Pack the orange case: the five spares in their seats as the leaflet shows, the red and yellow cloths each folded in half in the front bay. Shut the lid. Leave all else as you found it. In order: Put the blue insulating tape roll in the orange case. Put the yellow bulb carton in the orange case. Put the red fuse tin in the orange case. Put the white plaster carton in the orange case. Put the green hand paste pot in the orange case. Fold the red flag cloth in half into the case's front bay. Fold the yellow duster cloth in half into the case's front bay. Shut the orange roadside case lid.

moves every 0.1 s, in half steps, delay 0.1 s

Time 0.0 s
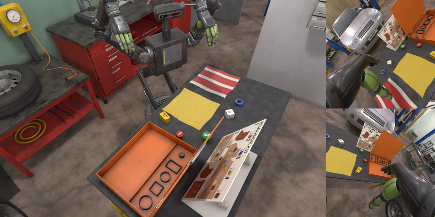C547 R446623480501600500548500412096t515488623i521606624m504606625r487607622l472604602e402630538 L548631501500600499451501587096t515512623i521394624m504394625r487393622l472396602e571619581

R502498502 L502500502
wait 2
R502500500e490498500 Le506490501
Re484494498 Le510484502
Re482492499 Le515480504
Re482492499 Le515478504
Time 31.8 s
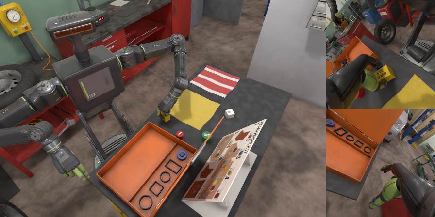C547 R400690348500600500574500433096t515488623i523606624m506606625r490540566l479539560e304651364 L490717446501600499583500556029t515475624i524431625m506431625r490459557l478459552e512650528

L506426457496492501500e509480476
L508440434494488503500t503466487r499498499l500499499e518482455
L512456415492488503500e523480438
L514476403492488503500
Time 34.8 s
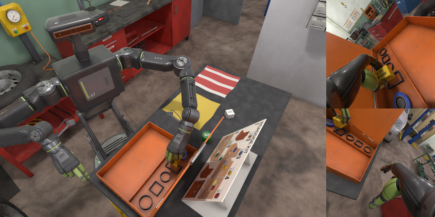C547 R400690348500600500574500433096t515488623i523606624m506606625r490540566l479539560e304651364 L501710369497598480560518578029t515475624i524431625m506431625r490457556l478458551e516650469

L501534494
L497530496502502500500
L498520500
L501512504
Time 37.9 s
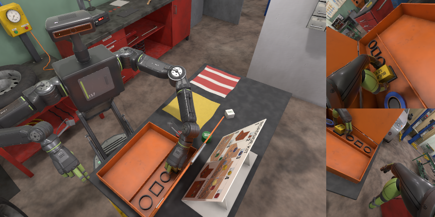C547 R400690348500600500574500433096t515488623i523606624m506606625r490540566l479539560e304650364 L500724367498600502562499578045t515484624i523424625m507423625r490459560l478460554e509655454

R527502516500498500500t500513501i501486501m500488500 L500478502t500498500r500500502l501501503
R547506527t500513500i501489500m500488500 L500462502r500500502
R562510537500496500500t500512500i500496500m500488500 L501448504r500500502
R578512545498494500500t500506500i500496500m500495500 L503434506500498500500r500500502l500500501
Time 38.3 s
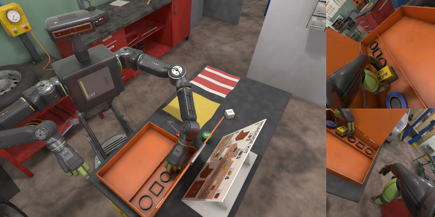C547 R405691351500600501575500433074t515502624i524589626m506593625r490540566l479539560e309651360 L500720367498600502562499578043t515483624i523425625m507424626r490459564l479462558e509653454

R584512548t500505500i500496500m500495500 L510428513500496500500t500506500i500494500m500494500e508458515
R584514548500496500500t500506500r500500499l500500499 L520432527500490500500t500508500i500492500m500492500r500501501e513450532
R584518548500496500500t500502500r499500500l500499500 L535444541500482500500l500499501e520460552
R584522548500494500500t500507500i500496500m500496500r500500499l500500499 L549464559500474500500e525470571
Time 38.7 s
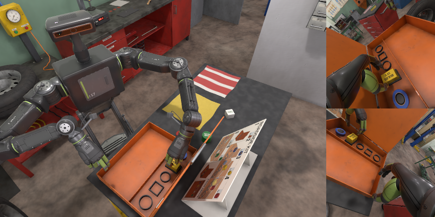C547 R422694360500600500577500436059t515510624i524584626m506585625r490540566l479539559e330656351 L502706369498600502559499581052t515487624i523420625m507420626r490459566l479462559e511643459

R582524546t500498500i500500499m500499500r500500501l500500501 L561478572498470498500
R573530544498496500500i500501500 L566496579500470498500
R566528539498496500500i500502500 L568496579500470500500
R549520529500496498500 L566498577500470500500e512494577
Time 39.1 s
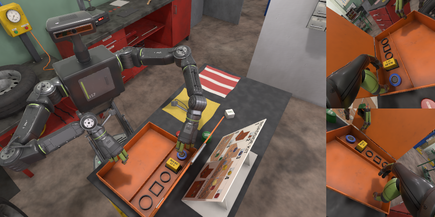C547 R440700370499600500579500439056t515512624i524583625m506582625r490540566l479539560e352660348 L515701383499600501541500591058t515490624i523417625m507417626r490460566l478461560e517638476

R529512518m500501500r500500499 L564498577500470498500e506490578
R511506508 L562498574500472498500
L554498565500474500500
L540498549500480500500
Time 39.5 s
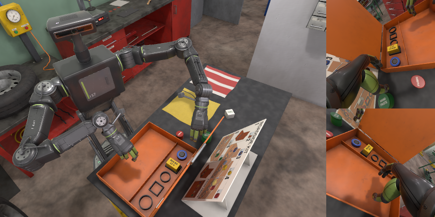C547 R447704374500600500580500440058t515510624i524584625m506583625r490540566l479539560e361663348 L529701399499600500520501598058t515490624i523417625m507417626r490460566l478461560e519637494

L525498533502488500500
L510496515502494500500
hold
L498498498500500498500
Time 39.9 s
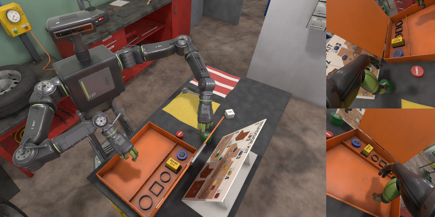C547 R447704374500600500580500440058t515510624i524584625m506583625r490540566l479539560e361663348 L536702407499600500509500600058t515490624i523417625m507417626r490460566l478461560e519638501

hold
hold
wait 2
L496494501
R496498499 L494494499
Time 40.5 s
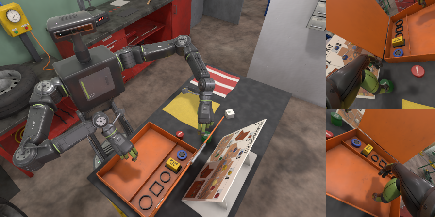C547 R447704374500600500580500440058t515510624i524584625m506583625r490540566l479539560e361663348 L536702407500600500509500600058t515490624i523417625m507417626r490460566l478461560e519638501

hold
hold
hold
B501503503
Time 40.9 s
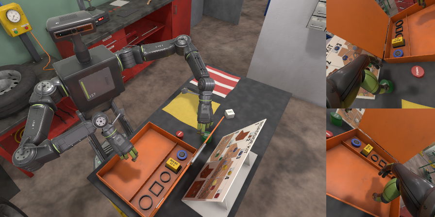C547 R447704374500600500580500440058t515510624i524584625m506583625r490540566l479539560e360663348 L536701407500600500509500600058t515490624i523417625m507417626r490460566l478461560e518638501

B503512511
B507525523
B511537535
B513547545
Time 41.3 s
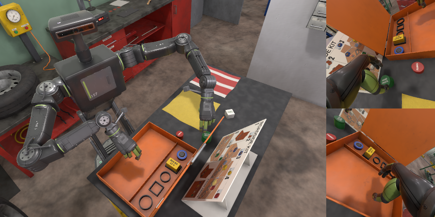C547 R453704377501600500582499443058t515510624i524584625m506583625r490540566l479539560e369663349 L541700413500600500506500600058t515490624i523417625m507417626r490460566l478461560e522638507

B514553549
B514553549
L492492501 B513549546
B510540538
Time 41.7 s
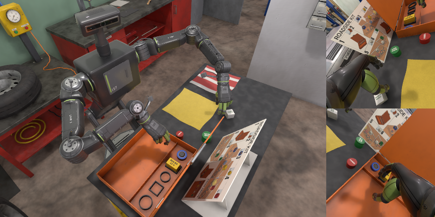C547 R488704397500600500589500455058t515510624i524584625m506584625r490540566l479539560e406663357 L570702444499600500492500600058t515490624i523417625m507417626r490460566l478461560e536638534

B507529527
B504515515
hold
hold
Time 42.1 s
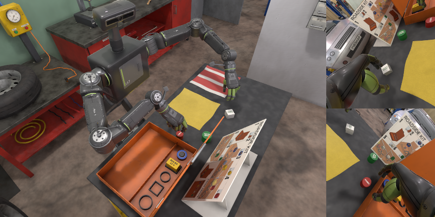C547 R506704412500600500593500463058t515510624i524584625m506584625r490540566l479539560e427663364 L583701466499600499483501599058t515490624i523417625m507417626r490460566l478461560e542638552

hold
hold
hold
R501498504
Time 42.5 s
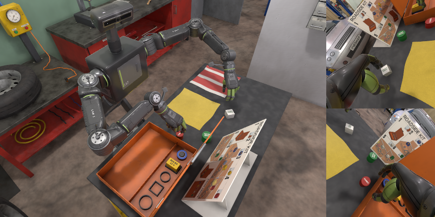C547 R505704410500600500593500463058t515510624i524584625m506584625r490540566l479539560e428663364 L582701465500600500483500599058t515490624i523417625m507417626r490460566l478461560e542638551

hold
hold
hold
R498500500
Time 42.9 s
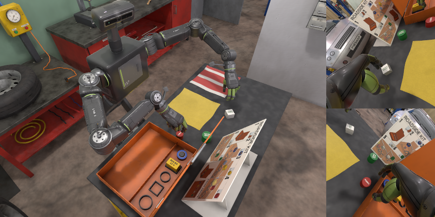C547 R505704411500600500593500463058t515510624i524584625m506584625r490540566l479539560e428663364 L582701465500600500483500599058t515490624i523417625m507417626r490460566l478461560e542638552

R498508502
R497518505
R495526505
R495530505
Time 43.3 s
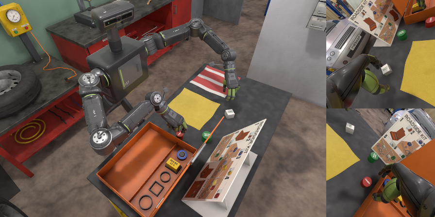C547 R505706411500600500593500463058t515510624i524584625m506584625r490540566l479539560e428664364 L582701465500600500483500599058t515490624i523417625m507417626r490460566l478461560e542638552

R495530505
R495524505500502500500
R496512503
hold
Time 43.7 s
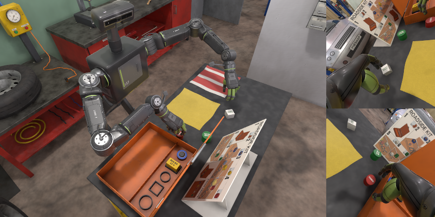C547 R505712412500600500593500462058t515510624i524584625m506584625r490540566l479539560e428667365 L582701465500600500483500599058t515490624i523417625m507417626r490460566l478461560e542638552

hold
hold
R502500502
R511506504
R520514509
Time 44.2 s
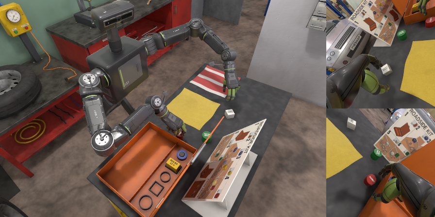C547 R505713412500600500592500462058t515510624i524584625m506584625r490540566l479539560e428668365 L582701465500600500483500599058t515490624i523417625m507417626r490460566l478461560e542638552

R524520511 L498498500
R522526509
R515530508
R507532505
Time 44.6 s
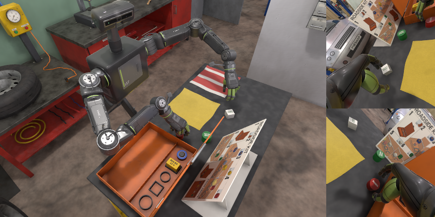C547 R510717414500600500593500462058t515510624i524584625m506584625r490540566l479539560e432670367 L583701465500600500483500599058t515490624i523417625m507417626r490460566l478461560e542638552

R500528500
R498520498
R498512500
R498504500
